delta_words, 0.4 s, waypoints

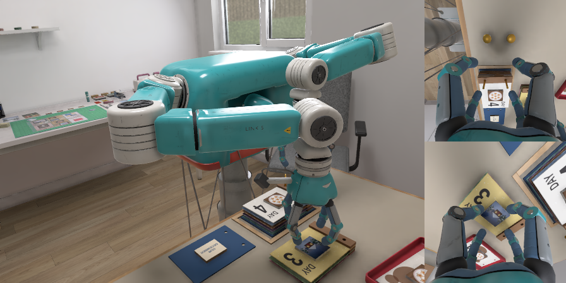R 153 379 491, -1 100 0, 78 0 63, 55, tips 0 -34 123, 34 0 123, 0 34 123, -34 0 123. L 203 338 702, 1 100 -1, 99 -2 -13, 79, tips 0 46 124, 46 0 123, 0 -47 123, -47 0 123. Base. Camera 1308, -3 36 93, 100 8 0

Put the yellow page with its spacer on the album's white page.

R right 6 down 1 cw 1 open 1t500500500i500500500m500501500r499500500 L right 65 up 3 away 48 tipaway 0 open 1t500500500i500500500m500499500r500500500 B500500500
